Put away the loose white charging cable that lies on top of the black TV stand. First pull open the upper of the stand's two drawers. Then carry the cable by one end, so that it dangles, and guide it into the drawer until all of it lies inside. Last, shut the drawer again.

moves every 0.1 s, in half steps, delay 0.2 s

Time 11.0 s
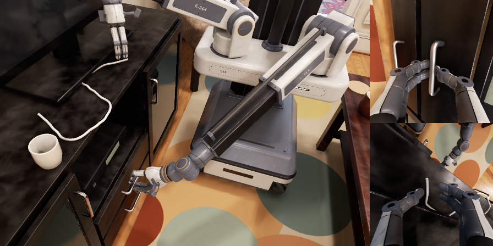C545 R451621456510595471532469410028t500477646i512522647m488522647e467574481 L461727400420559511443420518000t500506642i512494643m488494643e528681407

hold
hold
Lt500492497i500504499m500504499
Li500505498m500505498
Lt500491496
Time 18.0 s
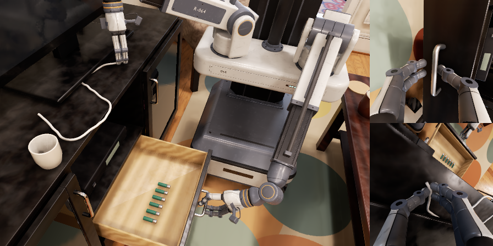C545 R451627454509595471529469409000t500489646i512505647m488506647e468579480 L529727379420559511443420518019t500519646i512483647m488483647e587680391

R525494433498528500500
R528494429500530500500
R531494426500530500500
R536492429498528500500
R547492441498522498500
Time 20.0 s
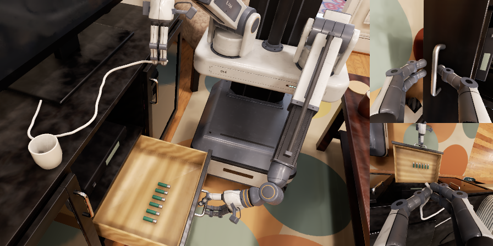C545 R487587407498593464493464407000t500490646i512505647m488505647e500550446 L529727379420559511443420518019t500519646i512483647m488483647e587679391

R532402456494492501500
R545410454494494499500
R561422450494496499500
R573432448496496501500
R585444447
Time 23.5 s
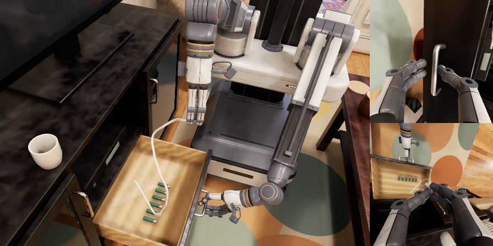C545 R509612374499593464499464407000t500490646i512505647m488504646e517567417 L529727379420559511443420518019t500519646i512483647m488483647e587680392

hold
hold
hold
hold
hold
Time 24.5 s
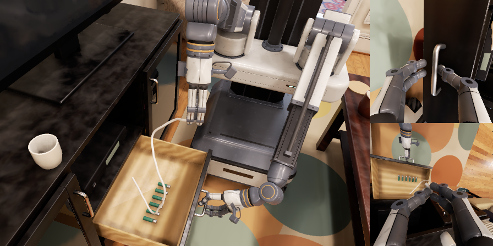C545 R509612374499593464499464407000t500490646i512505647m488504646e517567417 L529727379420559511443420518019t500519646i512483647m488483647e587680392

hold
hold
hold
hold
hold
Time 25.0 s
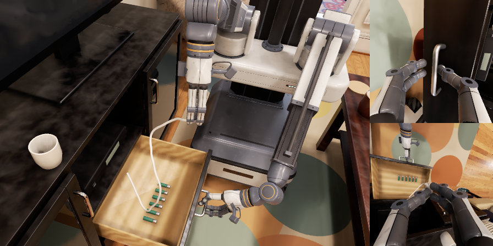C545 R509612374499593464499464407000t500490646i512505647m488504646e517567417 L529727379420559511443420518019t500519646i512483647m488483647e587680392

hold
hold
hold
hold
hold
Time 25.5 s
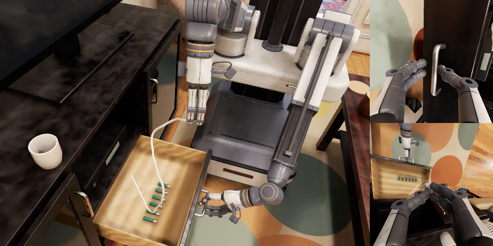C545 R509612374499593464499464407000t500490646i512505647m488504646e517567417 L529727379420559511443420518019t500519646i512483647m488483647e587680392

hold
hold
hold
hold
hold
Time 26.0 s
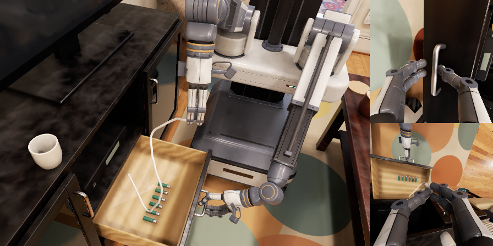C545 R509612374499593464499464407000t500490646i512505647m488504646e517567417 L529727379420559511443420518019t500519646i512483647m488483647e587680392

hold
hold
hold
hold
hold
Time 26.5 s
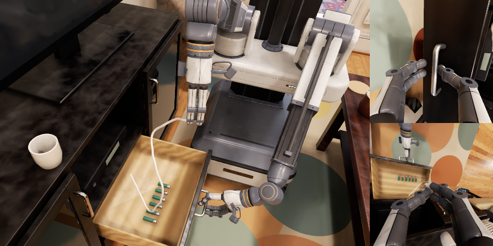C545 R509612374499593464499464407000t500490646i512505647m488504646e517567417 L529727379420559511443420518019t500519646i512483647m488483647e587680392

hold
R500516498
R499534494
R498554490
R495566487
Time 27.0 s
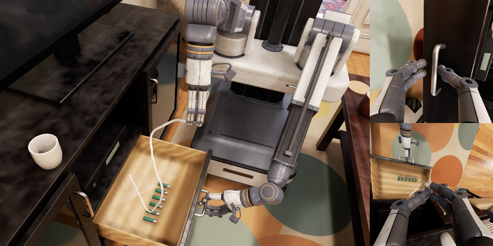C545 R508617373499593464498464407000t500490646i512505647m488504646e517570417 L529727379420559511443420518019t500519646i512483647m488483647e587680392

R496576489
R496578491
R499576496
R500572500502500500500
R504572509
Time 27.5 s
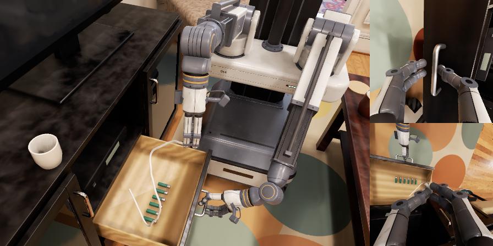C545 R507634370499594465499465407000t500490646i512505647m488504646e516585415 L529727379420559511443420518019t500519646i512483647m488483647e587680392

R506574517
R511576530500500502500
R513578540
R514578548502500502500
R514578548504500499500
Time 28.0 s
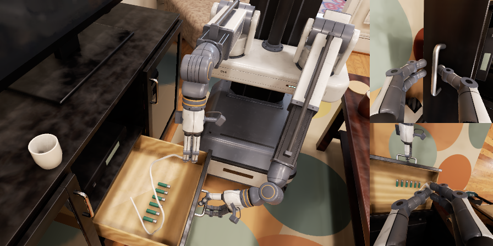C545 R510655377499594466499466406000t500490646i512505647m488504646e518600420 L529727379420559511443420518019t500519646i512483647m488483647e587680392

R514576548506500499500
R514576548508500500500
R514576548511500502500
R514578548515500501500
R514578548516500501500
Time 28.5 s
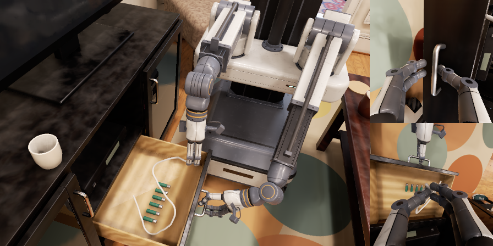C545 R513673388499596471499471404000t500490646i512505647m488504646e522615429 L529727379420559511443420518019t500519646i512483647m488483647e587680392

R512576548518500500500
R508576549516500499500
R500576549514500499500
R488576550512500499500
R480574549510500500500
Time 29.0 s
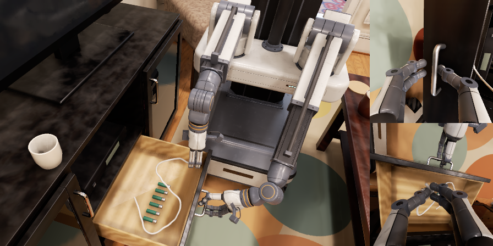C545 R515693400500599485498485401000t500490646i512505647m488504646e524628433 L529727379420559511443420518019t500519646i512483647m488483647e587680392

R471572547506500501500
R469570545
R471570539
R478568531
R484562522
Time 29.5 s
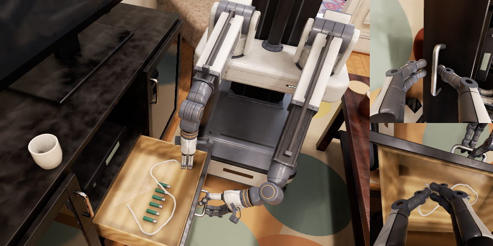C545 R509711412500599489499489401000t500490646i512505647m488504646e519642440 L529727379420559511443420518019t500519646i512483647m488483647e587680392

R489558517498500500500
R494556511496500501500
R498554509496500501500
R499546504496500501500
R500534502t500529483i500478488
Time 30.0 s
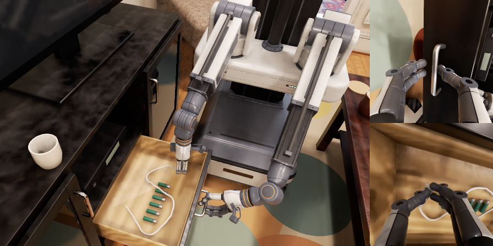C545 R506726416499599488499488401000t500490646i512505647m488504646e516654443 L529727379420559511443420518019t500519646i512483647m488483647e587680392

R500518502t500521488i500486492m500487493
Rt500504496i500502497m500503498
Rt500491499i500513499m500514500
Rt500489500i500514500m500515501
Rt500487501i500514501m500516502
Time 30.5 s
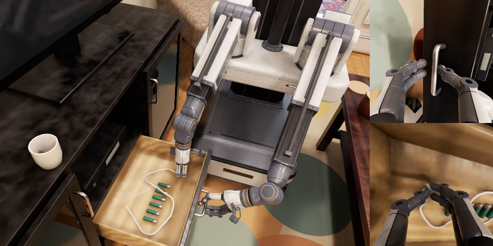C545 R506731416499599487499487401006t500488644i512511645m488510645e516658444 L529727379420559511443420518019t500519646i512483647m488483647e587680392

Rt500494501i500507501m500507501
R500502500t500499500i500502500m500502500
Ri500499500m500499500
Rm500498500
hold
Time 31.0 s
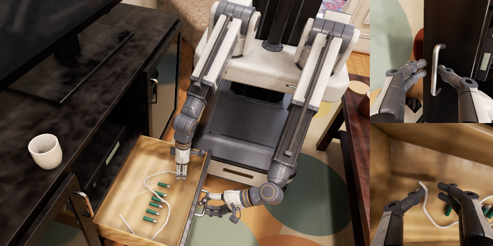C545 R506731416499599487499487401024t500479646i512520646m488520647e516658444 L529727379420559511443420518019t500519646i512483647m488483647e587680392

Rm500499500
hold
hold
R502484498500500498500
R501462494
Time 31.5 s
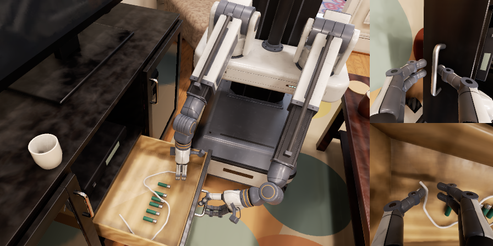C545 R506731416499599487499487401022t500480645i512519646m488519647e516658444 L529727379420559511443420518019t500519646i512483647m488483647e587680392

R496434489502500500500
R492414483
R487400478
R484398473
R481404469496500499500
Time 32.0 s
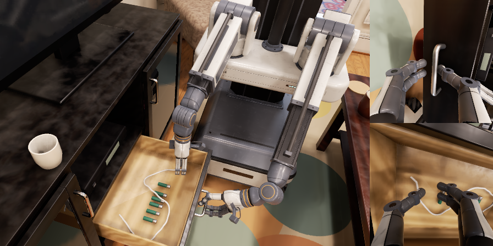C545 R505713413500599487499487401022t500480645i512519646m488519647e515644441 L529727379420559511443420518019t500519646i512483647m488483647e587680392

R481416469494500499500
R485436477
R490458484498500500500
R494480493
hold
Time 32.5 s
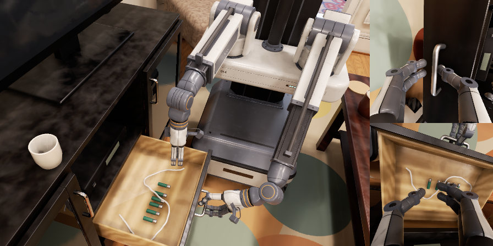C545 R500694406500599485499485401022t500480645i512519646m488519647e512629438 L529727379420559511443420518019t500519646i512483647m488483647e587680392

hold
hold
hold
R493484495t500496500i500504500m500505500 L486500503
R484464493498500498500t500487500i500513500m500513500 L471500508
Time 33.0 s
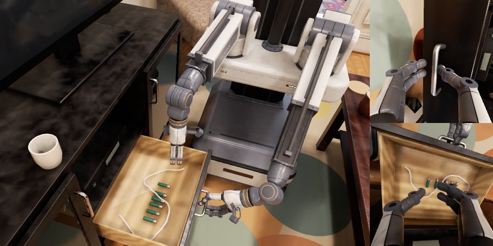C545 R500693406500599485499485401022t500480645i512519646m488519647e512628438 L529727379420559511443420518019t500519646i512483647m488483647e587680392

R474438491t500479500i500521500m500521500 L454502514
R468418495498500498500t500480500i500520500m500520500 L439502519t500503501
R465402499497498497500 L421502525t500504501
R467396507495498497500i500507500 L408502530
R470392513496500499500 L399502534t500505501
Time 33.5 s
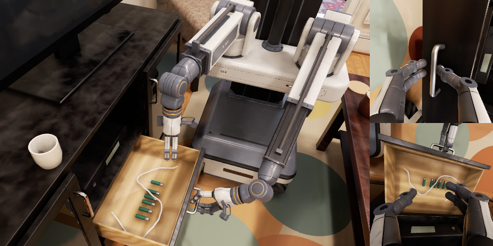C545 R493673405502598482499482402067t500457646i512541647m488541647e506615437 L515727383420559511443420518016t500516645i512483647m488483647e577680394

R473392518494500501500 L395502535t500506502
R476392521494500499500 L393502535
R477392525492500500500 L393502537t500507502
R477390525490502502500 L393502537
R479392527490500502500 L395500535
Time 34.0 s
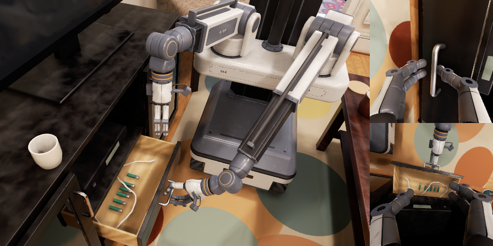C545 R486644410502597476499476403070t500456646i512543647m488543647e500594443 L489728391420559511443420518018t500518645i512483647m488483647e555680400

R481400525490500502500 L404500531t500506502
R482412520490500502500 L418500528
R487434515492502502500 L433500522t500506502
R490456510 L447500519t500506502
R495480505498500500500 L464500514
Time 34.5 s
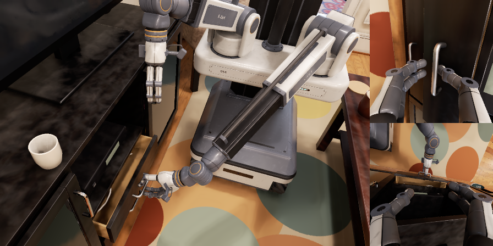C545 R482623415500595469499469405070t500456646i512543647m488543647e497577451 L470728397420559511443420518019t500519645i512483647m488483647e535681405

L475500509
L483500506
L487500505
L489500504t500504501
L489500504
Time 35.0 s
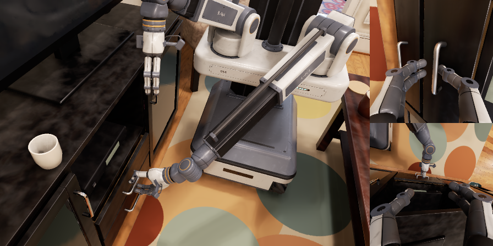C545 R481620415500595468499468405070t500456646i512543647m488543647e497575452 L463728399420559511443420518020t500520646i512483647m488483647e529682407

hold
L495502503t500505502
hold
hold
L506496501
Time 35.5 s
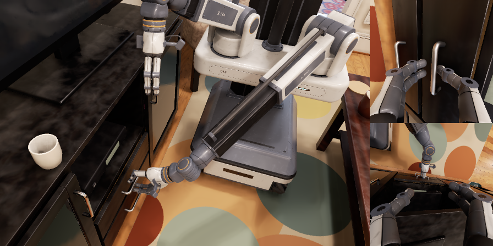C545 R481620415500595468499468405070t500456646i512543647m488543647e497575451 L462727399420559511444419518018t500518645i512483647m488483647e529681407

L518486500t500511502i500496500m500496500
L538468496t500520501i500487500m500487500
L554454493t500521499i500480500m500480500
L563438491t500513499
L565432490t500504499
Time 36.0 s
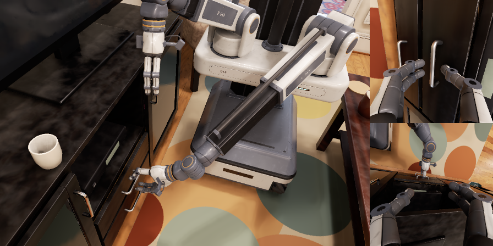C545 R481621415500595468499468405070t500456646i512543647m488543647e497575452 L469721399420559511443420518046t500535647i512473647m488473647e535676407

L562436493
L554444493
L538458496
L526474497
L512488499
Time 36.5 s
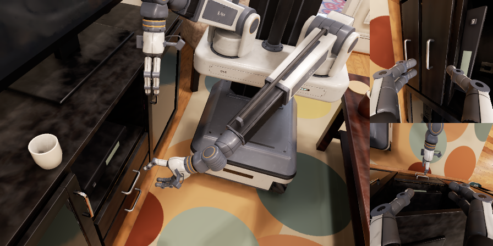C545 R481620415500595468499468405070t500456646i512543647m488543647e497575452 L483706397420559511443420518060t500540646i512462647m488462647e549662407

L504496499
hold
hold
hold
hold
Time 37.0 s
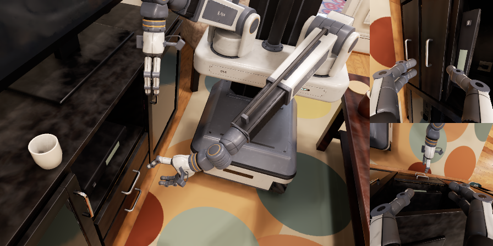C545 R481620415500595468499468405070t500456646i512543647m488543647e497575452 L485704397420559511443420518060t500540646i512462647m488462647e550660407

hold
L500502500
hold
hold
hold
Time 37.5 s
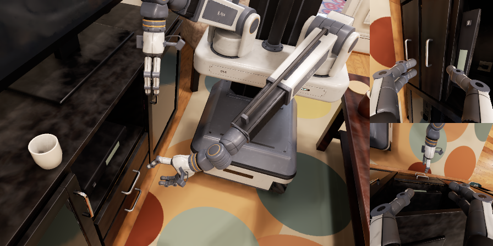C545 R481620415500595468499468405070t500456646i512543647m488543647e497575452 L485705397420559511443420518060t500540646i512462647m488462647e550660406

hold
hold
hold
hold
hold
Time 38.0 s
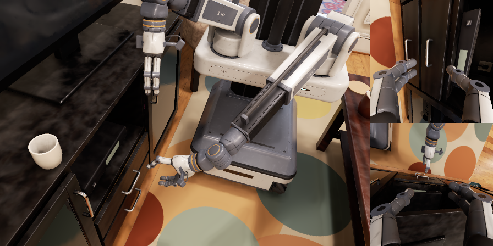C545 R481620415500595468499468405070t500456646i512543647m488543647e497575452 L485705397420559511443420518060t500540646i512462647m488462647e550660407

hold
hold
hold
hold
hold
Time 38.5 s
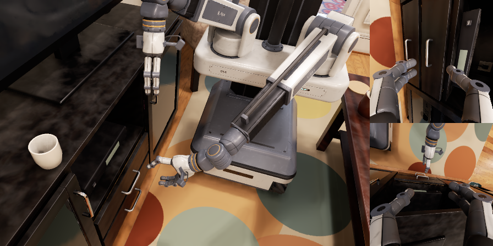C545 R481620415500595468499468405070t500456646i512543647m488543647e497575452 L485705397420559511443420518060t500540646i512462647m488462647e550660407

hold
hold
hold
hold
hold
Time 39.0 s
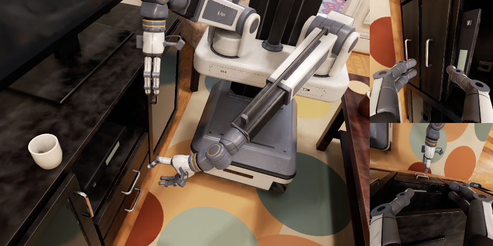C545 R481620415500595468499468405070t500456646i512543647m488543647e497575452 L485705397420559511443420518060t500540646i512462647m488462647e550660407

done
